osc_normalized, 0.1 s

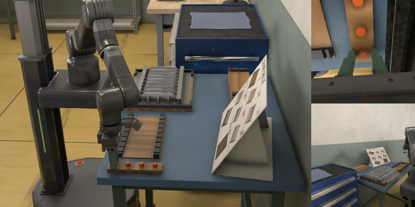R 311 -634 31, 0 0 -100, 1 -100 0, 32. Base. Camera 584 -1817 853, -10 89 -45, 100 9 -3

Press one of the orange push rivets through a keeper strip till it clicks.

[0.000, 0.000, 0.000, 0.000, 0.000, 0.000, 0.96, 0.000, 0.000, 0.000]
